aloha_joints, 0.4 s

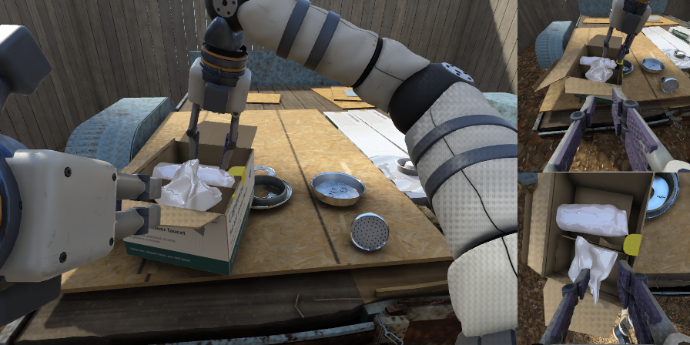R joints -38 120 -91 90 95 98 79, 486 -348 295, 30 0 -95, -71 -66 -23, 42. L joints 153 14 89 123 68 53 82, 357 -148 346, 56 -64 -53, -76 -65 0, 26. Torso joints 370. Camera 130 -69 485, 58 -67 -46, -75 -66 0
[2.670, 0.249, 1.547, 2.140, 1.183, 0.934, 1.424, 0.21, -0.671, 2.094, -1.592, 1.571, 1.665, 1.705, 1.374, 0.35, 0.370]

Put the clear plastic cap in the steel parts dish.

[2.668, 0.249, 1.547, 2.140, 1.182, 0.932, 1.423, 0.21, -0.771, 2.387, -1.601, 1.216, 1.744, 1.664, 1.321, 0.36, 0.370]
